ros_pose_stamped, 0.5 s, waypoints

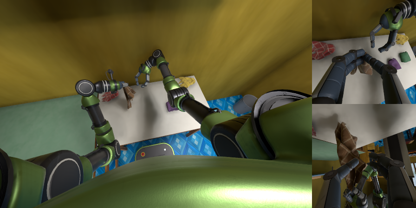R 593 10 222, -67 45 -59, -56 -83 0, 24, tips 0 -21 145, 12 20 147, -12 20 147. L 544 111 313, 59 -33 -74, -30 -94 18, 0, tips 0 7 145, 12 -7 147, -12 -7 146. Base. Head -11 63. Camera 97 -12 853, 44 -9 -89, -19 -98 0
right_pose: {position: {x: 0.5926, y: 0.0103, z: 0.2218}, orientation: {x: -0.852, y: 0.261, z: 0.434, w: 0.132}}
right_gripper: {position: 0.0241}
right_thumb: {thumb_x: 0.0000, thumb_y: -0.0213, thumb_z: 0.1453}
right_index: {index_x: 0.0115, index_y: 0.0199, index_z: 0.1467}
right_middle: {middle_x: -0.0115, middle_y: 0.0200, middle_z: 0.1468}
left_pose: {position: {x: 0.5435, y: 0.1114, z: 0.3134}, orientation: {x: 0.925, y: -0.111, z: 0.336, w: 0.136}}
left_gripper: {position: 0.0000}
left_thumb: {thumb_x: 0.0000, thumb_y: 0.0066, thumb_z: 0.1450}
left_index: {index_x: 0.0115, index_y: -0.0069, index_z: 0.1469}
left_middle: {middle_x: -0.0115, middle_y: -0.0066, middle_z: 0.1456}
base: {forward: 0.0000, left: 0.0000, turn_left: 0.000}
head: {pan: -0.192, tilt: 1.098}

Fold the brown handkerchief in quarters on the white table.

right_pose: {position: {x: 0.5915, y: 0.0051, z: 0.2230}, orientation: {x: -0.883, y: 0.230, z: 0.390, w: 0.123}}
right_gripper: {position: 0.0189}
right_thumb: {thumb_x: 0.0000, thumb_y: -0.0190, thumb_z: 0.1453}
right_index: {index_x: 0.0115, index_y: 0.0176, index_z: 0.1467}
right_middle: {middle_x: -0.0115, middle_y: 0.0177, middle_z: 0.1468}
left_pose: {position: {x: 0.5435, y: 0.1114, z: 0.3135}, orientation: {x: 0.925, y: -0.111, z: 0.337, w: 0.136}}
left_thumb: {thumb_x: 0.0000, thumb_y: -0.0060, thumb_z: 0.1384}
left_index: {index_x: 0.0115, index_y: 0.0049, index_z: 0.1415}
left_middle: {middle_x: -0.0115, middle_y: 0.0019, middle_z: 0.1420}
head: {pan: -0.193, tilt: 1.098}
